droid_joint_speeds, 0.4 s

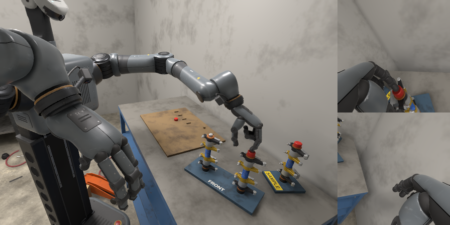R joints 58 88 -31 105 -98 79 -146, 543 -259 334, 0 0 -100, 100 0 0, 96, tips 17 -13 122, 29 106 123, 6 107 125, -18 107 121. L joints 84 51 -79 77 71 -53 57, 761 147 217, 2 -16 -99, -100 -4 -1, 21, tips 17 -20 123, 26 -72 125, 6 -44 75, -13 -41 67. Torso joints 687. Base. Camera 743 -440 586, -38 81 -44, 90 44 3

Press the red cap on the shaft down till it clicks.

[-0.03, 0.07, 0.03, 0.06, 0.04, -0.02, 0.02, 0.00, 0.000, 0.000, 0.000, 0.000, 0.000, 0.000, 0.000, 0.000, 0.000, 0.000, 0.000, 0.000, 0.10, -0.01, 0.08, -0.06, 0.08, -0.13, -0.09, 0.76, 0.000, 0.000, 0.000, 0.000, -0.003, 0.000, 0.000, 0.000, 0.000, 0.000, 0.000, 0.000, 0.001, 0.000, 0.000, 0.000]
